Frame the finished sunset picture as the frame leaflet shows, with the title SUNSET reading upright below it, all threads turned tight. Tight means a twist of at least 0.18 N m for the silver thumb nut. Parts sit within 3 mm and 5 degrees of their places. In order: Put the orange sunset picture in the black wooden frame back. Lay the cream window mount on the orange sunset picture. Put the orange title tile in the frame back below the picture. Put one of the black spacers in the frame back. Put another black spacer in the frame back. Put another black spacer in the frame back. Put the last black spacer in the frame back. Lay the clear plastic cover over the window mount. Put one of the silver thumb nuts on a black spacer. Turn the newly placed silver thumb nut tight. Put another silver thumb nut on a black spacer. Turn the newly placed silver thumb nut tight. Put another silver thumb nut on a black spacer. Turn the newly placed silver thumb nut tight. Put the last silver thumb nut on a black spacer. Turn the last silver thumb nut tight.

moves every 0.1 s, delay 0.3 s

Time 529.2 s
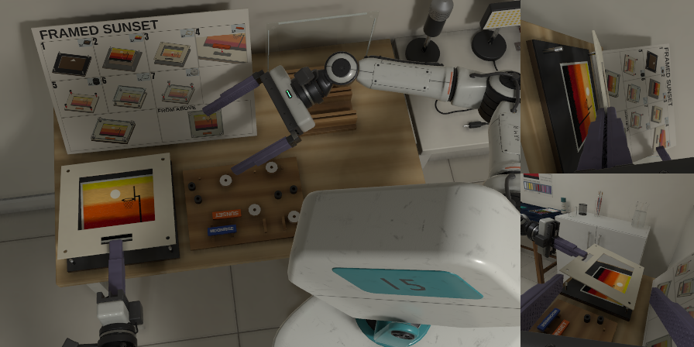C568 R476788383414532460457500590128e607760392 L426811340487519597497402519002e478799213

L500501500
L499504499
L499508499499500500500
L499510500498500500500
L499510501497500500500
L499508501496500500500
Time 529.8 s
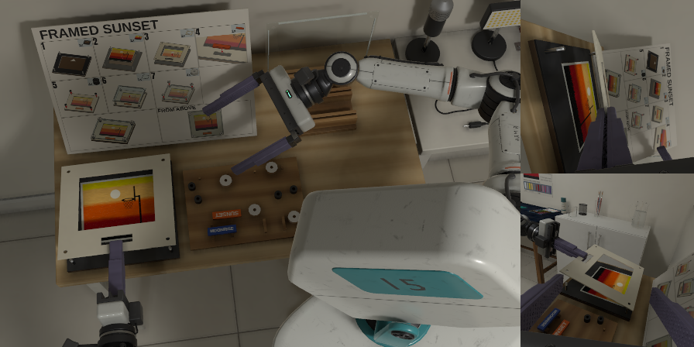C568 R476788383414532460457500590128e607760392 L426812339487519597497402519002e478800213

L499505501
hold
hold
hold
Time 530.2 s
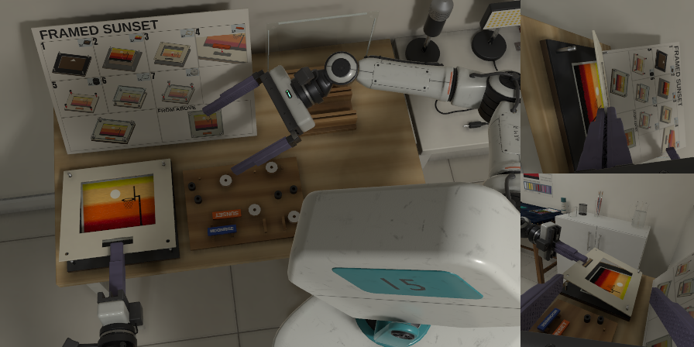C568 R476788383414532460457500590128e607760392 L425816340487524596497403524002e477799213

L500499500500500500524
hold
hold
hold
hold
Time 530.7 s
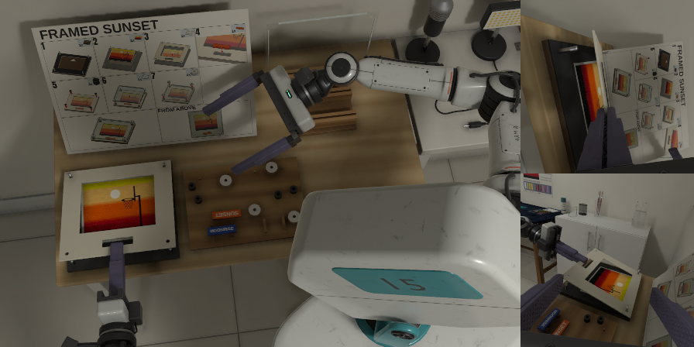C568 R476788383414532460457500590128e607760392 L425816340487524596497403524007e476799213

hold
L501501500499500500500
L501502500497500499500
L500503500494500499500
L500505499491500499500
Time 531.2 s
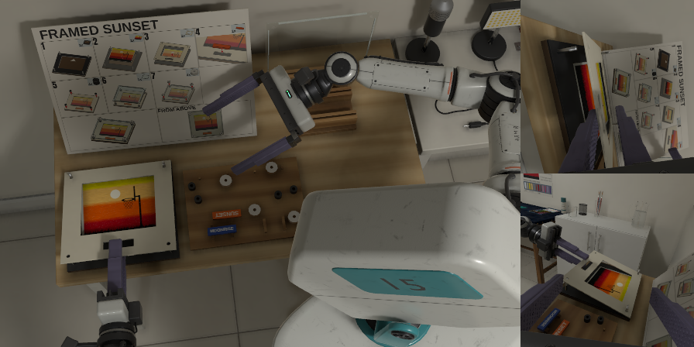C568 R476788383414532460457500590128e607760392 L425817340487525596497403525026e476799213

L500508497488500498500
L500510495486500498500
L500510493487500498500
L501511492489500498500
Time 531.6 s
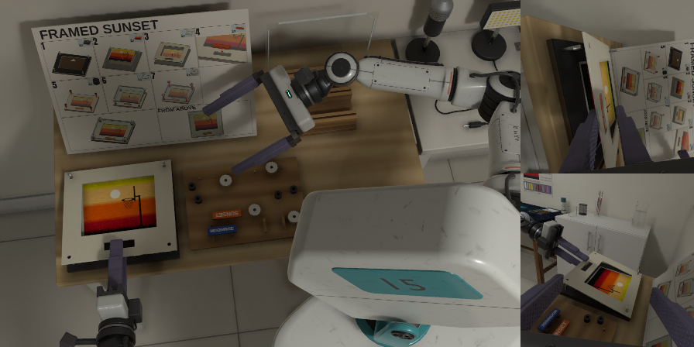C568 R476788383414532460457500590128e607760392 L426819339488537592495407537026e473798213

L501509493492500499500
L500507494494500500500
L500504495495500500500
L501501496
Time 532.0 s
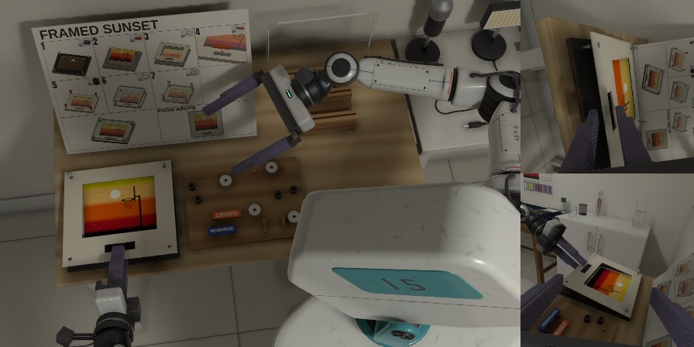C568 R476788383414532460457500590128e607760392 L426823336489552585493415551026e471798215

L501500496
hold
L500499499
hold
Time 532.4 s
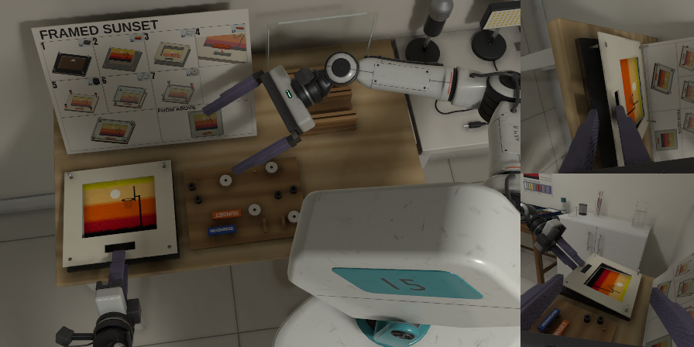C568 R476788383414532460457500590128e607760392 L426824334489556582493417555026e470798214

hold
hold
L500501500
L500503500
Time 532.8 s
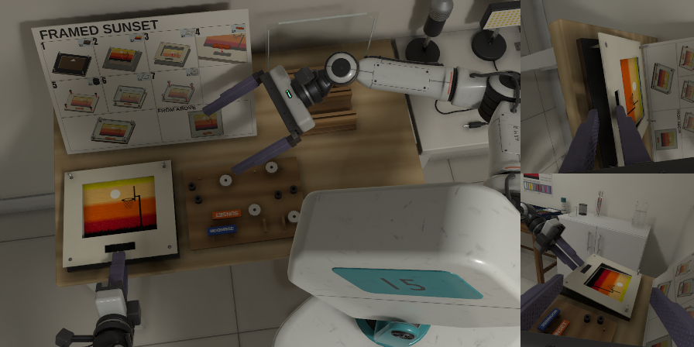C568 R476788383414532460457500590128e607760392 L426824334489556582493417555026e470798214

L501504500
L501504500
L501503500
L501503500
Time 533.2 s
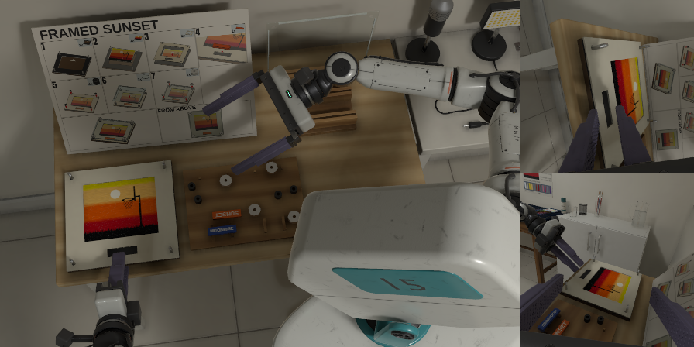C568 R476788383414532460457500590128e607760392 L426825334489556582493417555026e470798214

hold
hold
hold
R503498503501500497500 L500496496
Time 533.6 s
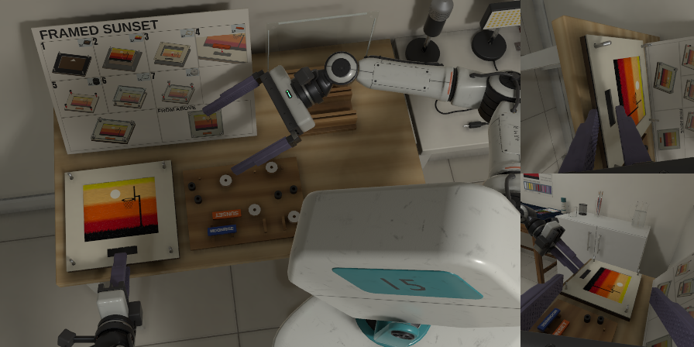C568 R476788383414532460457500590128e607760392 L426826334489556582493417555026e471798214

R507497505502500494500 L501491494499501500500
R517496506502501490500 L501484495497506503500
R528498505502501487500 L500479500494512508508
R538502500503500488500 L503476509491521515500
R545508494503500490500 L507477516488529521500
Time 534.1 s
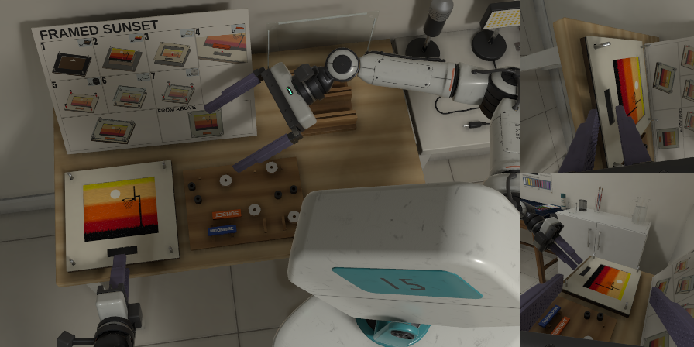C568 R478787385416538460458501591128e609755393 L427824332490557582494418556026e468796212

R548510492 L513480518487536526500
R547509493501499500500 L521484518487539529500
R541505498500498505500 L529488515488541530500
R533500505500499508500 L535490512489542530500
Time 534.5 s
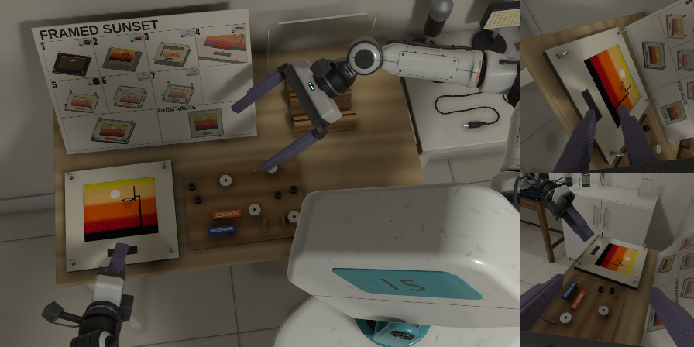C568 R496789384423553463460505591128e623747390 L429814337501567574536430562034e447786219

R521497509499499507500 L538493511490543529500
R511496508499499505500 L540495510490544527500
R504497505 L541498511490545525500
L540501512489546523500e496493558
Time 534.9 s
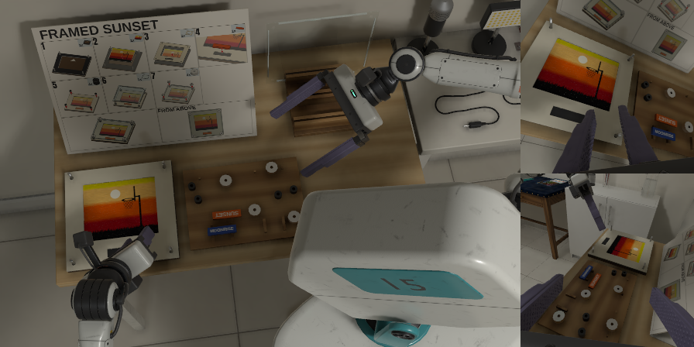C568 R512790384420547463459501591128e636745383 L442809343508582557590470530034e434779237

L538504513488547521500e501492561
L534507515487547518500e505488561
L530511518486548515500e510484560
L526513520486548512500e511476558
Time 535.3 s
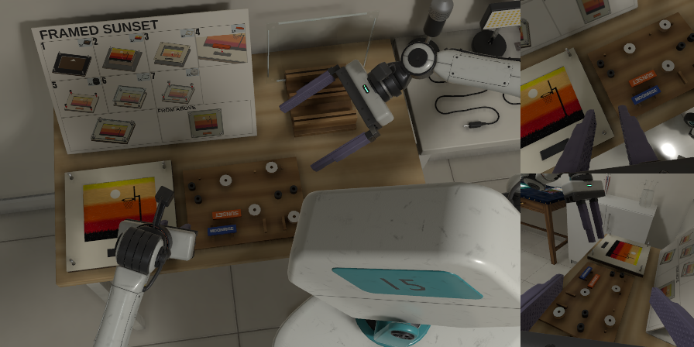C568 R514789386419544462458500591128e637744382 L459809348508593537594506465034e431776261

L520513520487544509500e511473550
L514512518489537506500
L510509513492526504500
R500500500 L506505508496515502500
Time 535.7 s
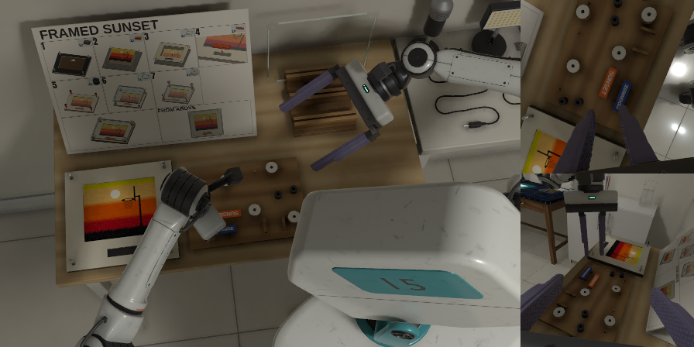C568 R514789386419544462458500591128e637744382 L472814355504599512545509411034e436766286

L503502504498507501500
R500500500
hold
hold
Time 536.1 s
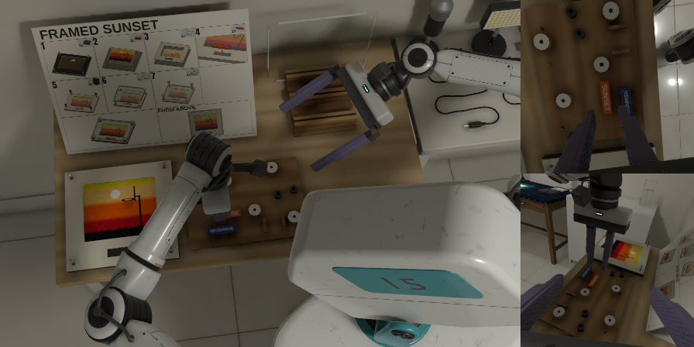C568 R514789386419544462458500591128e637744382 L475817360500600500512500401034e441763295

L500504500501500500497
L500510500501500500494
L500516499
L500519499
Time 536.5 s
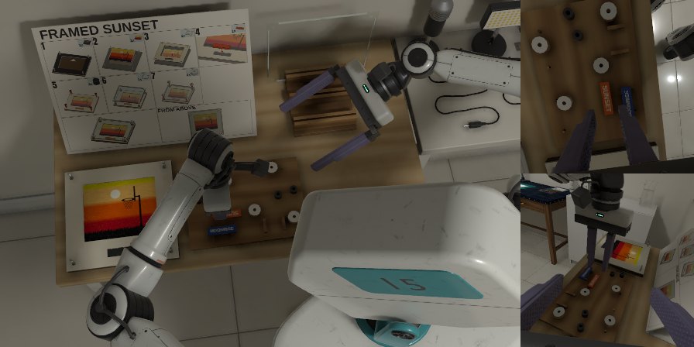C568 R514789386419544462458500591128e637744382 L476817361500600500511500401034e441763295

L500521500
L500520499
L500514500
L500508500
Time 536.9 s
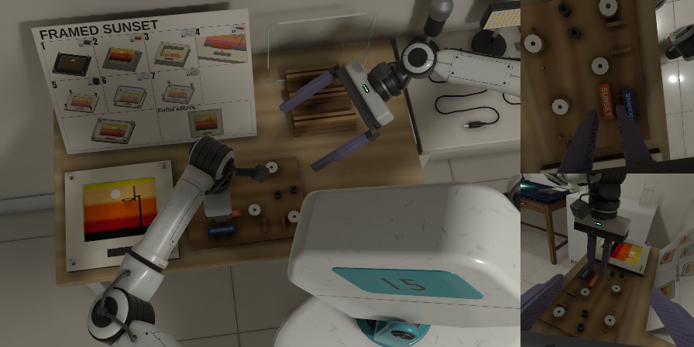C568 R514789386419544462458500591128e637744382 L476824360500600500511500401028e442766294

hold
hold
L500500500500500500484
hold
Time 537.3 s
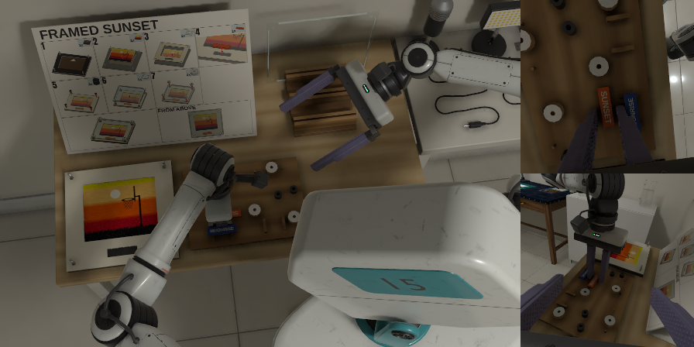C568 R514789386419544462458500591128e637744382 L476830360500600500512500401028e442768293

hold
hold
hold
hold
hold
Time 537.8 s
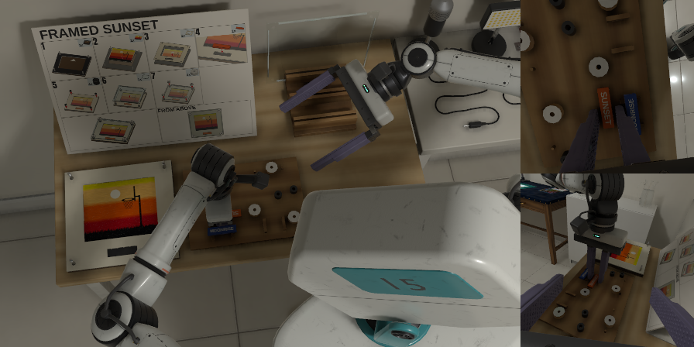C568 R514789386419544462458500591128e637744382 L476830360500600500512500401015e442768293

hold
L500495500
L500489499
L499484495501499498500
L497481489502499495500
L494482480504498490500
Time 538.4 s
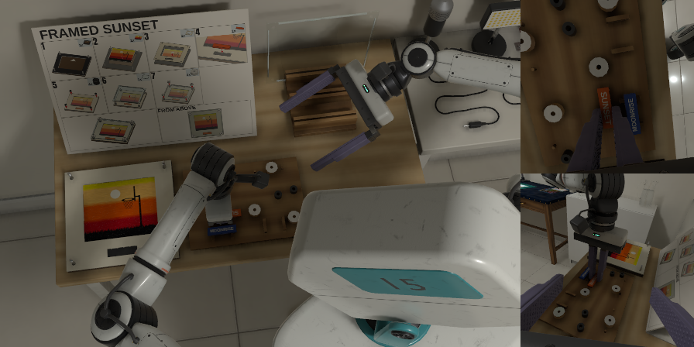C568 R514789386419544462458500591128e637744382 L476827360500600500511500401015e442767293

L492487470506497486500
L489494462508495482500
L485499457508492478500
L480501458504486476500
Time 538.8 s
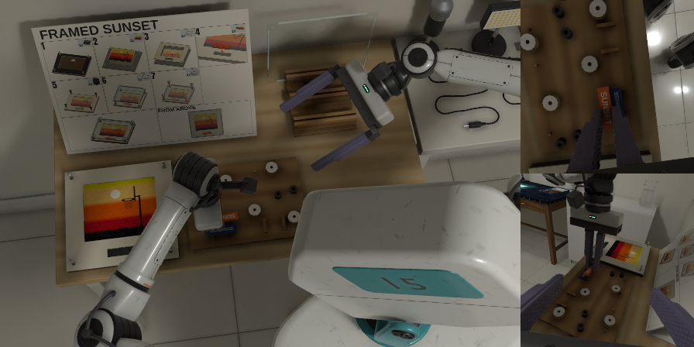C568 R514789386419544462458500591128e637744382 L473820352513599507515505401015e433767280

L474500464500480475500
L468498474493472476500
L464496484487466478500
L464495494481461482500
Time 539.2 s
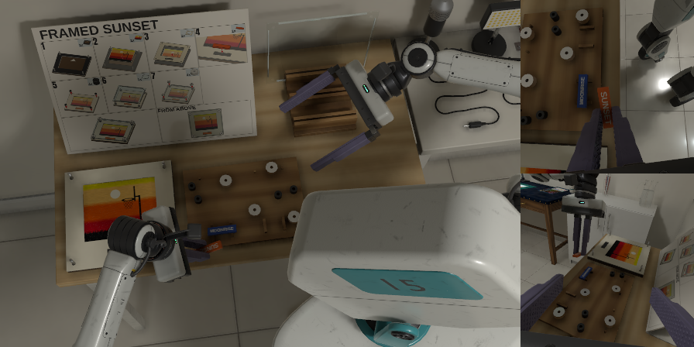C568 R514789386419544462458500591128e637744382 L465820334542588520537503407015e426769247

L465496501476459485500
L467496507474457489500
L471497511473456492500
L474498512473455496500
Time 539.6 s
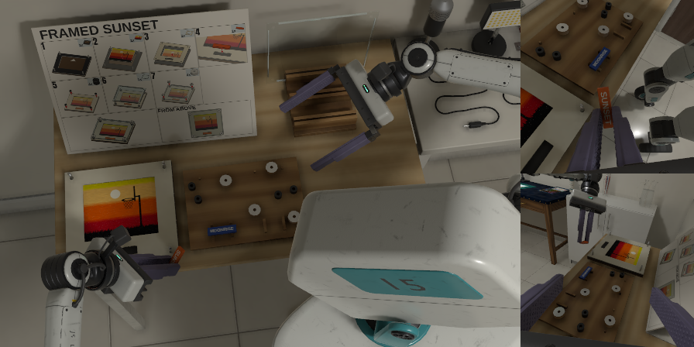C568 R514789386419544462458500591128e637744382 L449818331553580526577467445015e425766239

L477499512473455499500
L480500512475454501500
L483500510477453503500e499498517
L486501508479452505500
